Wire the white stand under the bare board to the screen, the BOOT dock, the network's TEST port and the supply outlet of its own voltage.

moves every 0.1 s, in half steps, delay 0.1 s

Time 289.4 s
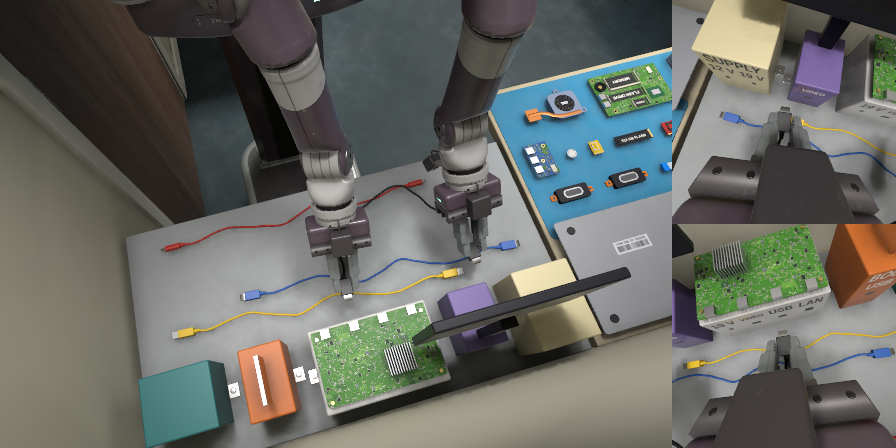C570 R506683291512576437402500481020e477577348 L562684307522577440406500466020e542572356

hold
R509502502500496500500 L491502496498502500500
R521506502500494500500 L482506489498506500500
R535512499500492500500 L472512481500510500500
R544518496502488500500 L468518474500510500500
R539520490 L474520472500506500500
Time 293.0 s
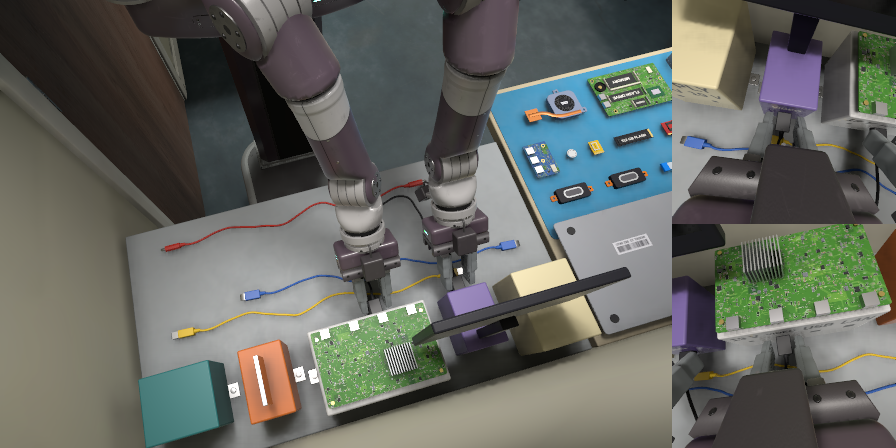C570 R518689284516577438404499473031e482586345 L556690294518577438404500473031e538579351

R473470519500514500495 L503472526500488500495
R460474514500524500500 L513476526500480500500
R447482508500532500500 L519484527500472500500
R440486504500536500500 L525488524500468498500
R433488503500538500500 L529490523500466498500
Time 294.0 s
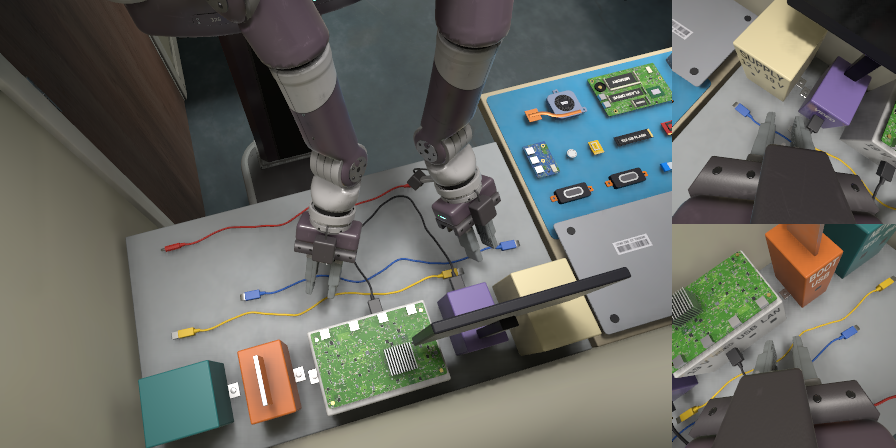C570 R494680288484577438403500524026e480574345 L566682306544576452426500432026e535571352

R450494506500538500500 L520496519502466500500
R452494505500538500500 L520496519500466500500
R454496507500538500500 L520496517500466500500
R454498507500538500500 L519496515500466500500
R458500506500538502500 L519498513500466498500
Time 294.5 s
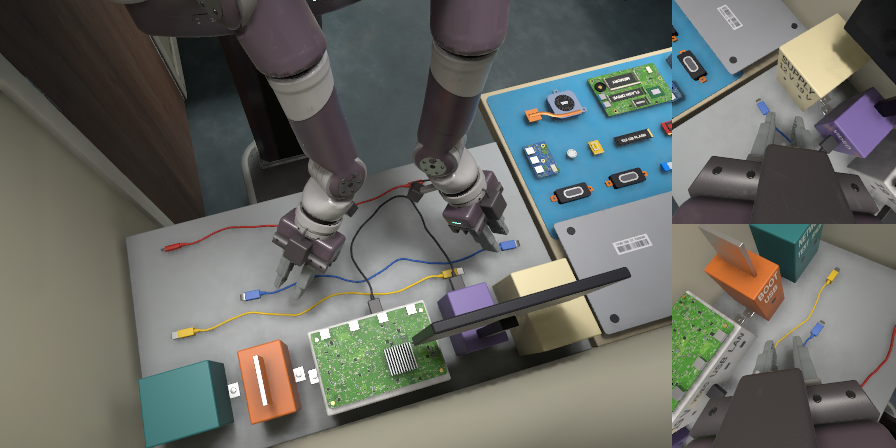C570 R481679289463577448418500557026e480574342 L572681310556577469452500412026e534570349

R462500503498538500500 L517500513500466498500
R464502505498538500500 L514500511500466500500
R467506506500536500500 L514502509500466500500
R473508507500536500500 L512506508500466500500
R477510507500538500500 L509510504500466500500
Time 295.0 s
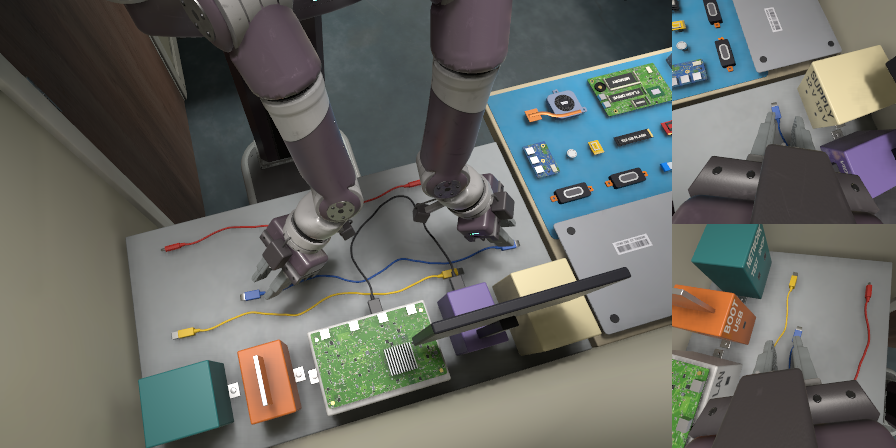C570 R472680290448577462440500580026e478577338 L577682313563577486479500402026e534573345

R481516506500538500500 L507514503500466500500
R487520505500534500500 L506516499500470500500
R491522504500532500500 L504518497500472500500
R494518501500524500500 L502514498500478500500
R496512501500516500500 L500510500500486500500
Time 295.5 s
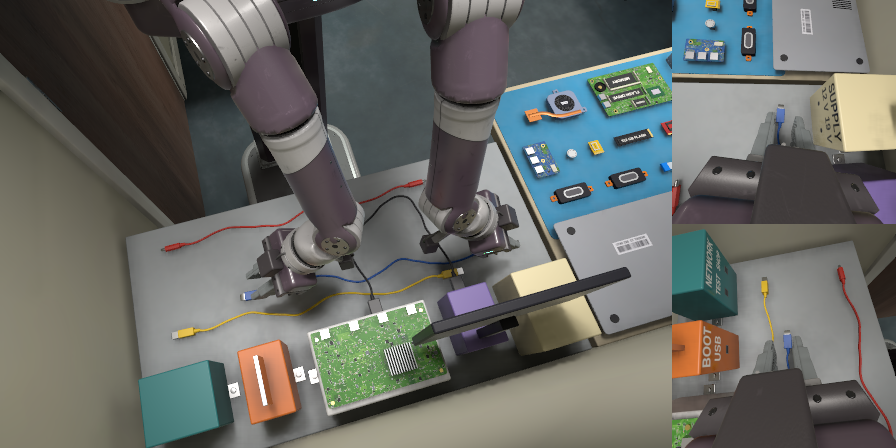C570 R467685291438577483474500596026e477585333 L579686313563577508512500401026e534581342

R498504500 L500504502500494498500
hold
R500498502498500500500 L498498502500500500500
hold
hold
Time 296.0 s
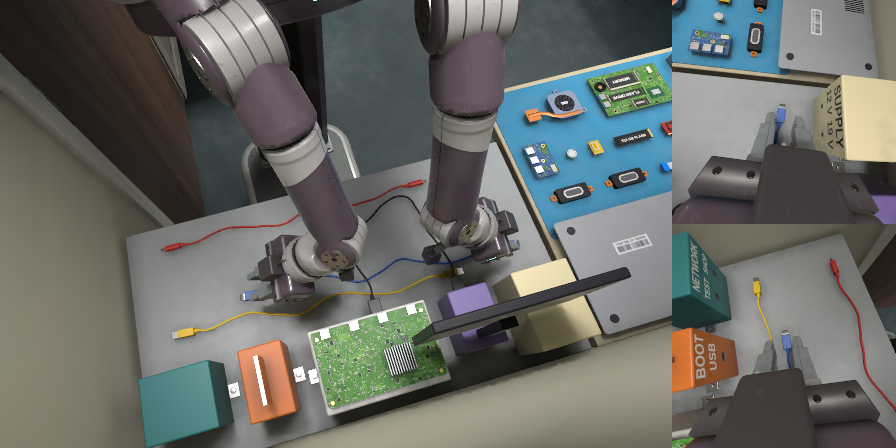C570 R467687291437577488481500598026e477589332 L580688313563577512519500402026e534584341

R494508501 L505506503
R490520500 L509518504
R486532501 L513532506500498500500
R484540499 L516542507
R486540501 L513540506
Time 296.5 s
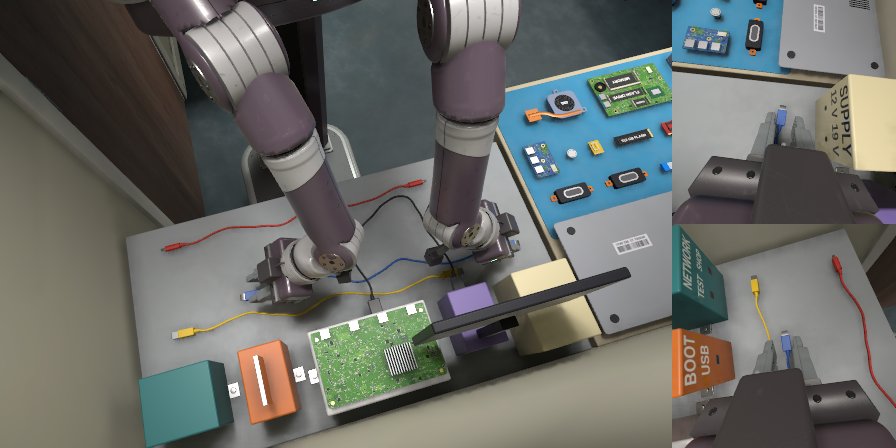C570 R465691291437576488481500598026e476593331 L582692313563577513520500402026e536588341

R490532502500500500500 L509530502
R494520501 L503518504
R496510501 L499510504
hold
L498500500
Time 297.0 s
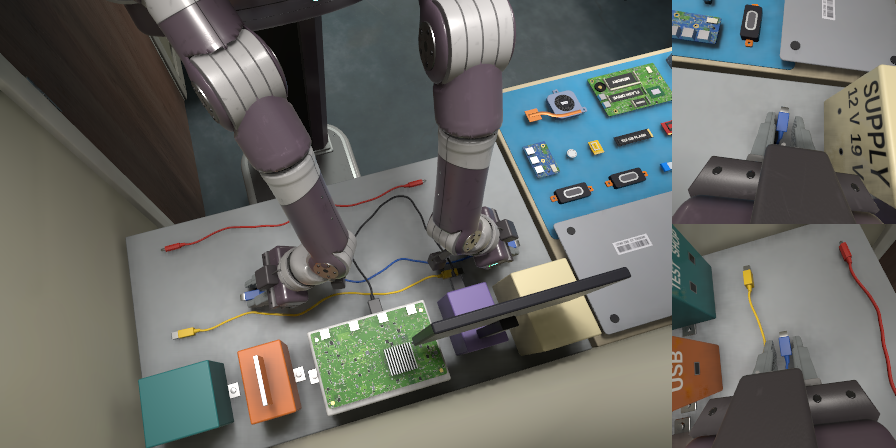C570 R463699290437576488481500598026e475600331 L584700314563577513520500402026e537596342

R500498502500500500474 L498498500498500500474
hold
hold
hold
R498496502 L500496502
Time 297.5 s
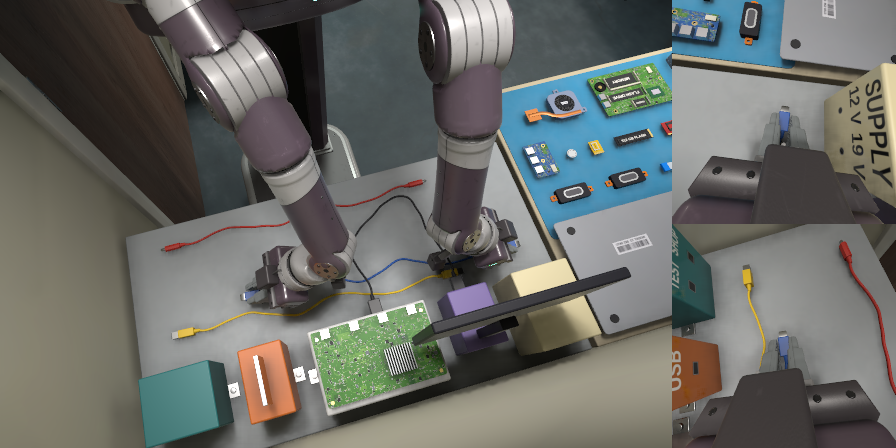C570 R463699290436576488481500598015e475601331 L584701314563577512520500402015e537596342

R498490502 L498490502
R497482505 L497482507
R493476518 L494474522
R490470534500498500500 L490470543502502498500
R484472556500492500500 L482472567502506498500
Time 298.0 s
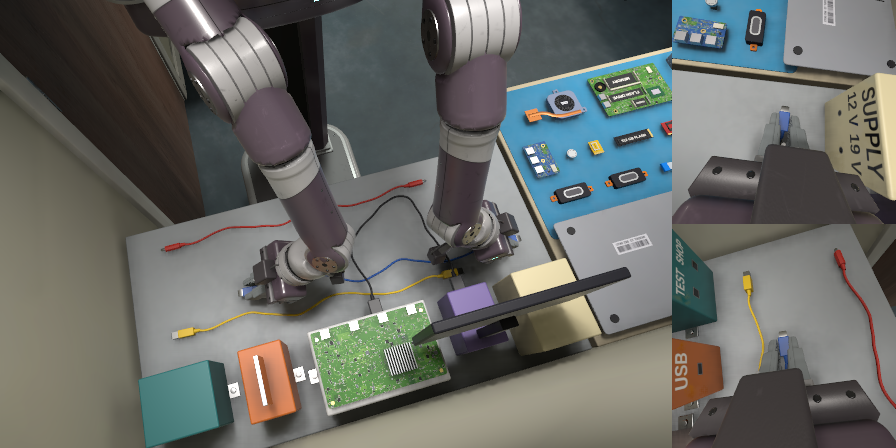C570 R463696293437576488481500598015e475596331 L583697317563577512519499402015e537592342

R479476569500488500500 L476476584500510500500
R478480576500482500500 L471480593500518500500
R478482576502474500500 L469482592500524500500
R477482572502468500500 L466482586502528500500
R478480567500466500500 L463480581502530500500
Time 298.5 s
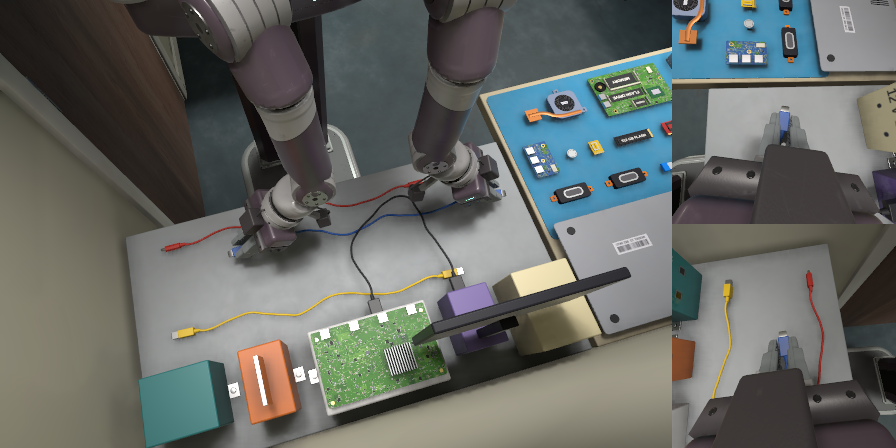C570 R457690311440577476463500593015e478581339 L576691339564577501503499400015e535579347

R477478561500466500500 L455478572500532500500
R478476553502466500500e488470551 L444478560500532500500e460482536
R479476537502466502500 L438478538500532500500
R479478518500464502500 L432478517500532500500
R485482497500464500500 L433482491500532500500
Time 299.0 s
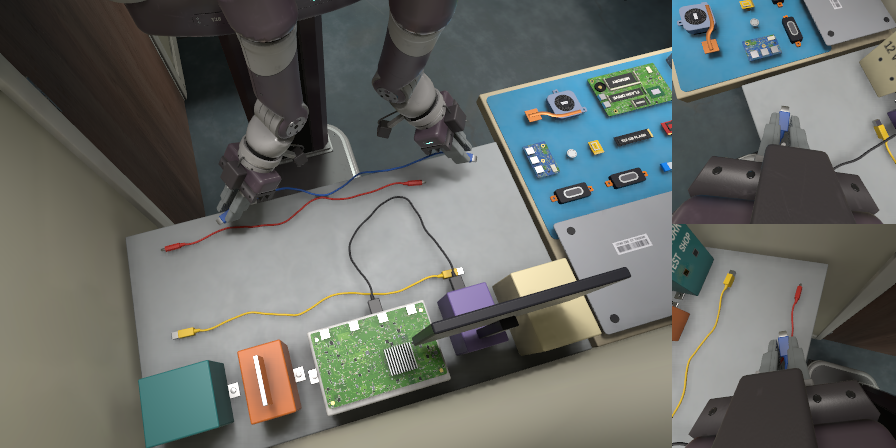C570 R452684325451577458434500575015e476572352 L561685354562577482473499404015e526573356

R490484482500464500500 L433486468500534500500
R496486468500464500500 L429488451500534500500
R498490460500464500500 L427490441500532500500
R501492453498464500500 L426490433500532500500
R503492451498464498500 L427492427500534500500
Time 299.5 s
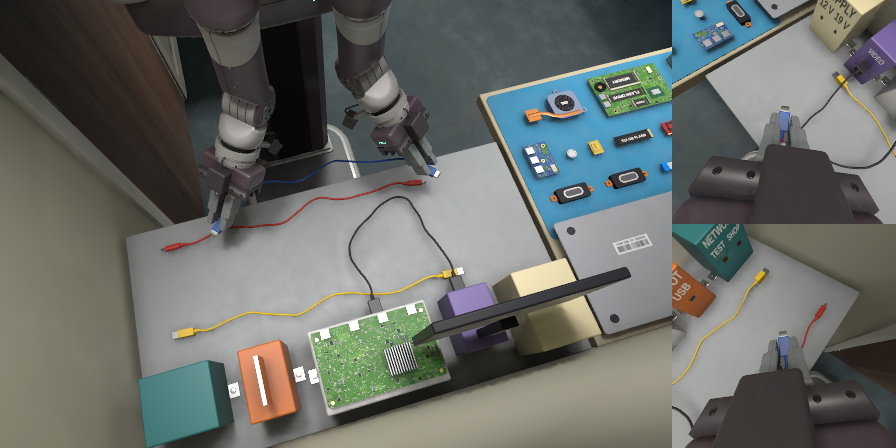C570 R450681317468577444413499549015e467568352 L542682344554576465445500417015e510569358

R506494446500464498500 L426496421500534500500
R507496442500464500500 L427496416500534500500
R511498439500464500500 L430498414500532502500
R512498437500464500500 L434500411498532502500
R515500430500464498500 L443500407498532502500
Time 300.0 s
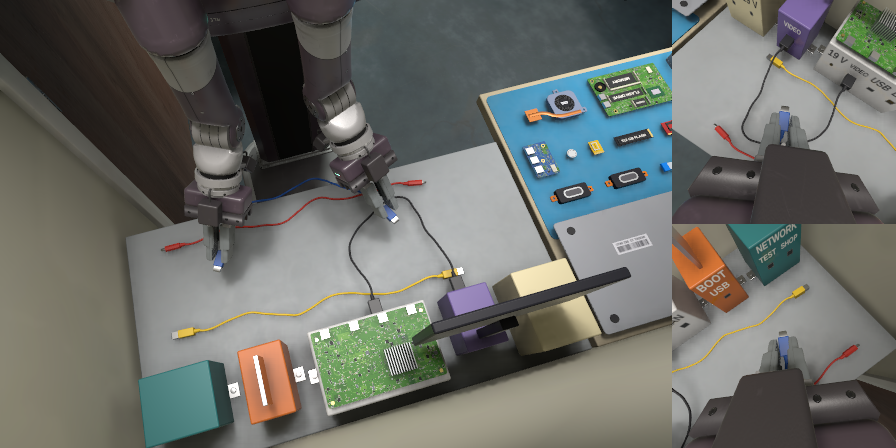C570 R452680301489577437401500517015e456567346 L523681321541577450422501437015e501568357

R518504427500464498500 L453502405500532500500
R520506427500466500500 L468506408500532500500
R521506429500468500500 L482508416500530502500
R518506446500476500500 L494506436498522502500
R512504467498486498500 L501502461498514500500
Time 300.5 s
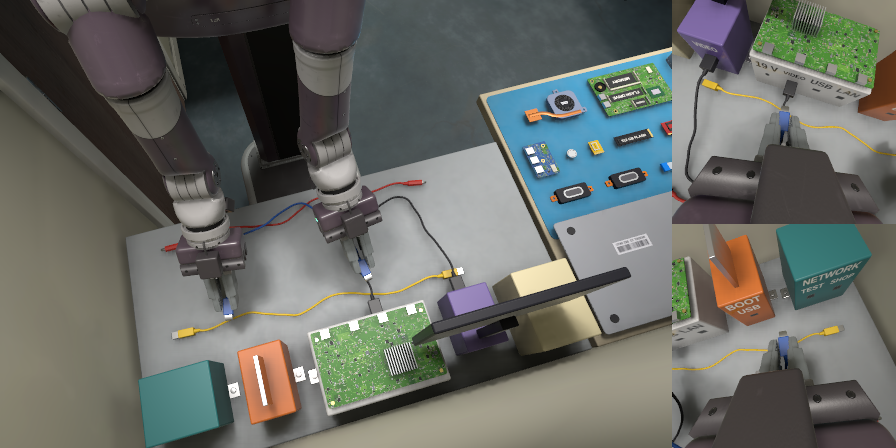C570 R457682281509577437401500486015e446571338 L514683297525577441408500462015e502572351

R507498484498492498500 L500500482
L501498496
hold
hold
hold
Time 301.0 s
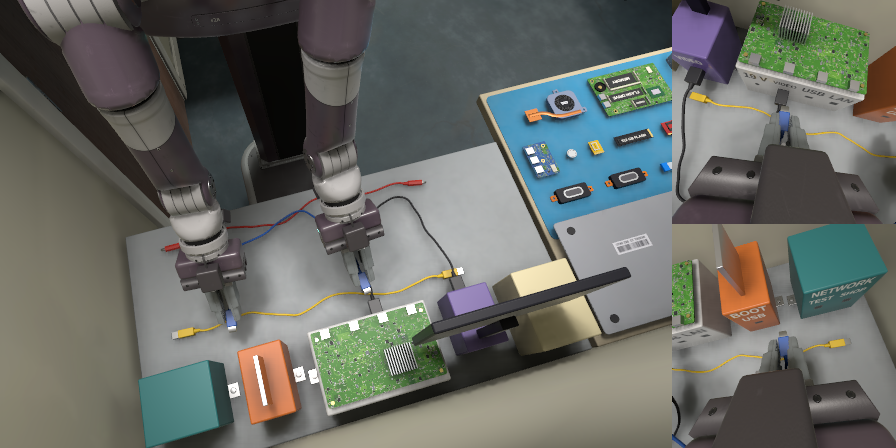C570 R458682277513577437402500481015e445573336 L514684293522576439406500466015e505573350

hold
R503498504 L503498504
R505498503 L503498504
R503498504
hold
hold
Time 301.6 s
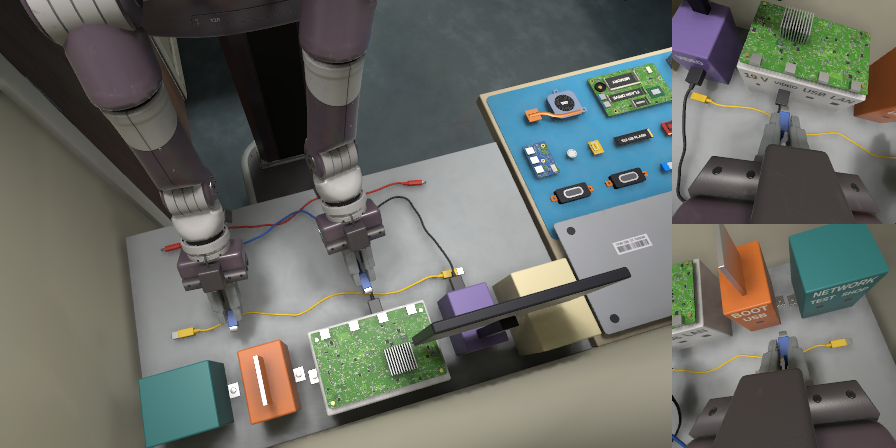C570 R458682278512577437402500481015e445573336 L514684293522576439406500466015e505573350

hold
R511502502500498500500 L491502498500504500500
R523506502500494500500 L482508489500508500500
R534512497500488502500 L472516481500510500500
R540518494500488500500 L468520474500512500500
R535520491502492500500 L474520472500510500500
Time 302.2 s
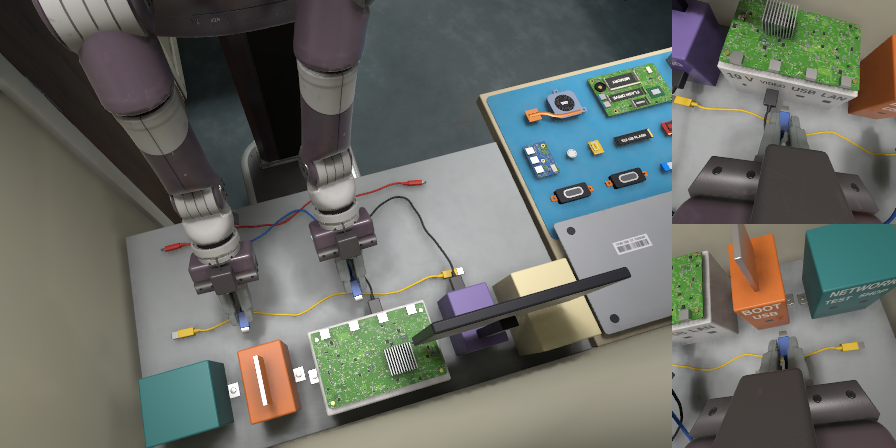C570 R464685277516577438403499475015e447575335 L510687290519577439404501471015e503576349

R526518487500494500500 L485518474
R515510485 L494512481
R509504486 L501504484
R508498486 L503498485
R507498484 L505498483
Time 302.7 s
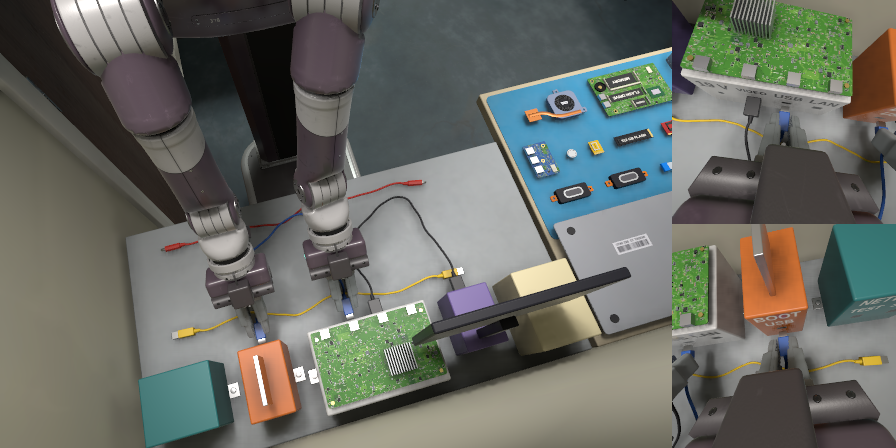C570 R469689273518577439404500472015e450580334 L507690283517576438403501474015e502582347

R506498478 L506498480
R507498474 L509498474
R510498468 L511498463
R511498463 L512496459
R510498468 L511496461494500499500
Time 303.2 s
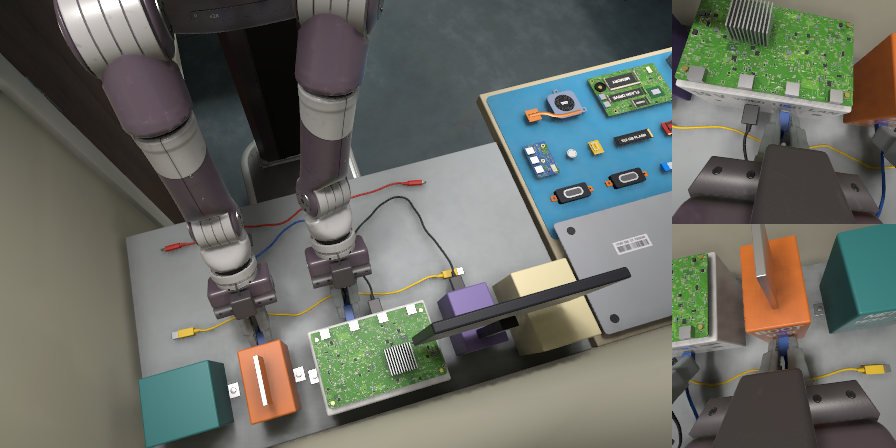C570 R470689269517579441404500472015e450582332 L508691280516578440403501475015e504584345

R508496470 L508496470
R506496480 L506496478
R502496491 L502496491
R500496500 L500496500
R499496506 L499496504
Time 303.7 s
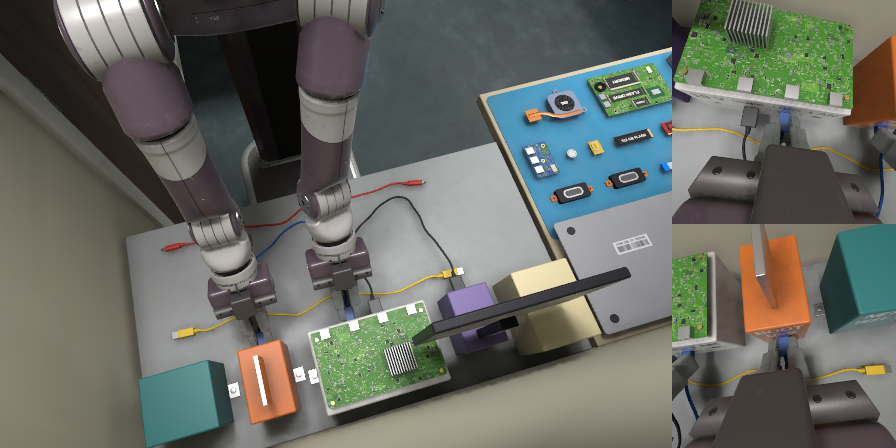C570 R470689269518578440404500472015e450582332 L508691280516577439403500475015e504583345

L499496506
hold
hold
hold
R499494506
R498494509
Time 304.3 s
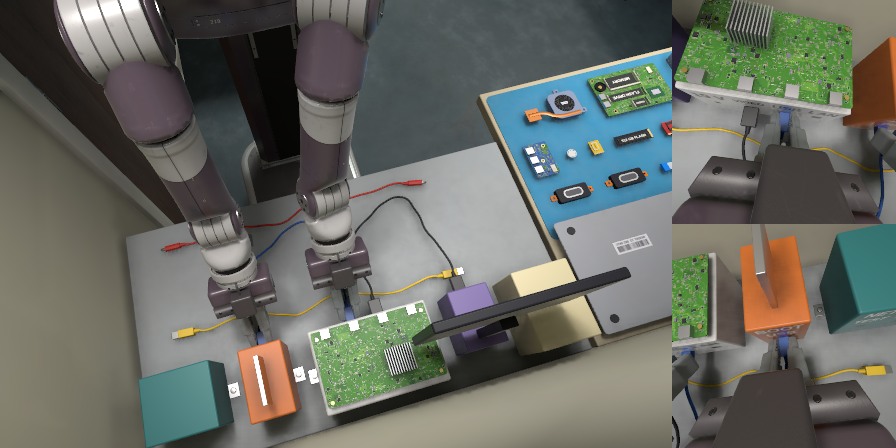C570 R470689269518577439404500472015e450581332 L508691280517576438403500474015e503583346

R498492511
hold
hold
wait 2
R497494507
R500494502
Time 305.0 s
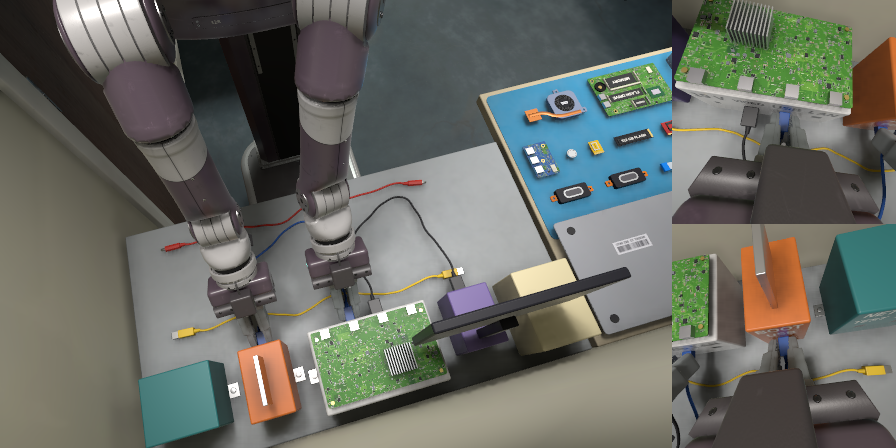C570 R470689269518577438404500472015e450581333 L508691280517576438403500474015e503583346

R503494493 L499496506
R505494483
R506494476
R507494472
R507494472
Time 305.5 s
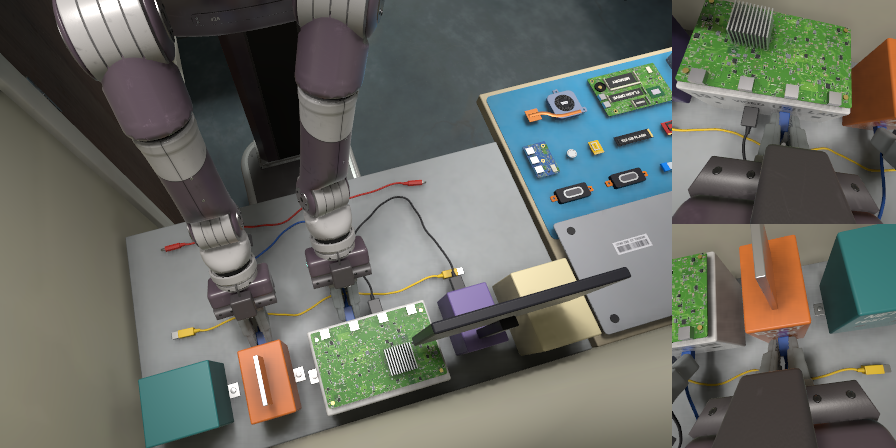C570 R470689269517579441404500472015e450581332 L508690280517576437403500474015e503584346

hold
R505492475
R506492478
R503492485
R502490491
R501490496
